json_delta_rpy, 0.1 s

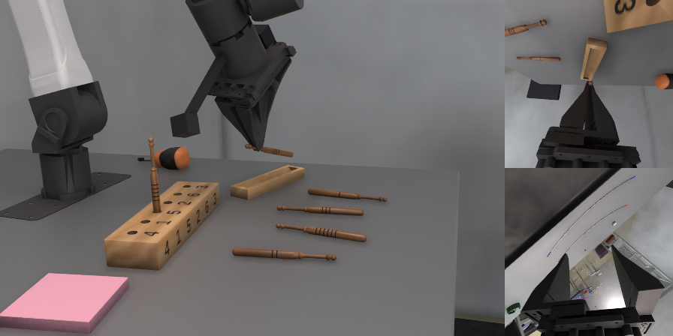R 319 -338 117, 57 42 -71, 3 85 53, 75. L 299 381 66, 16 54 -83, -95 30 1, 2. Camera 593 -291 233, -39 88 -26, 92 40 -4

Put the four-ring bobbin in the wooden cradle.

{"left": {"position": {"x": 0.2, "y": 0.0, "z": -2.0}, "rotation": {"roll": 0.0, "pitch": -0.4, "yaw": 0.0}, "grip": 0.01}}
